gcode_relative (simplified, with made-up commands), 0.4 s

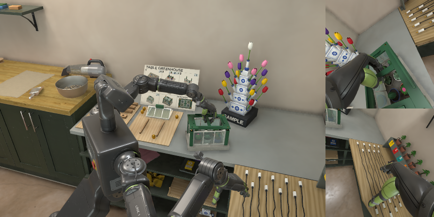R 333 -419 254, 0 0 -100, 100 0 0, 96, tips 15 -12 123, 21 106 124, 4 106 125, -13 107 122, -28 104 102. L 639 132 160, -2 1 -100, -92 40 2, 13, tips 15 -33 124, 24 -60 125, 6 -61 125, -10 -43 56, -22 -42 51. Base. Camera -181 -924 1065, 38 76 -53, 89 -45 -1

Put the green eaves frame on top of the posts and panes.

T2 G91 G1 X0.2 Y0.0 Z-3.5 A0.0 B0.0 C0.0 S0.2
